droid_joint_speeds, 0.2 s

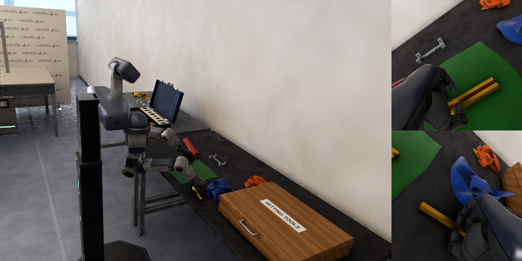R joints -77 32 108 116 -8 -74 -40, 424 -236 845, 1 0 -100, 100 -5 1, 3, tips 18 33 106, 19 58 107, 6 45 63, -10 42 56, -22 42 51. L joints 30 51 -89 105 19 -81 75, 469 16 892, 1 -16 -99, -100 -2 0, 12, tips 17 -28 107, 17 -66 107, 6 -44 74, -10 -40 66, -22 -39 59. Torso joints 598. Base. Camera -312 -1577 1799, 43 83 -35, 90 -43 8

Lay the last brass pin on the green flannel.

[0.05, 0.00, -0.08, 0.07, -0.03, -0.09, 0.02, 1.00, -0.002, 0.005, -0.002, -0.003, -0.006, -0.004, 0.000, 0.000, 0.000, 0.001, 0.006, -0.002, 0.000, 0.000, 0.000, 0.16, 0.01, -0.02, 0.13, 0.04, -0.03, -0.07, 0.88, 0.000, 0.000, 0.000, 0.000, 0.000, 0.000, 0.000, 0.000, 0.000, 0.000, 0.000, 0.000, 0.000, 0.000, 0.000, 0.000, 0.000, 0.000, 0.00]
